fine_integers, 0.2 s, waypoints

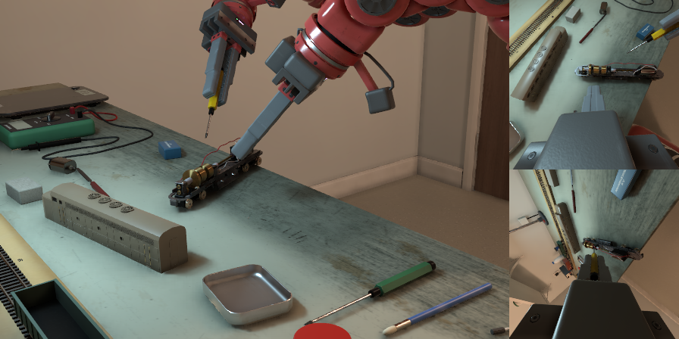R 533 -302 955, 58 54 -61, -75 5 -66, 10. L 591 -149 924, 36 -53 -77, -82 -57 1, 0. Camera 991 447 1140, -54 -78 -32, -82 58 -3
53258,-30220,95514,-17074,14366,-1259,987,59087,-14881,92374,23814,-12395,8609,0

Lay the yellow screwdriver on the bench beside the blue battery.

53580,-30577,95197,-14858,15550,-940,54,59099,-14879,92353,23816,-12394,8609,0
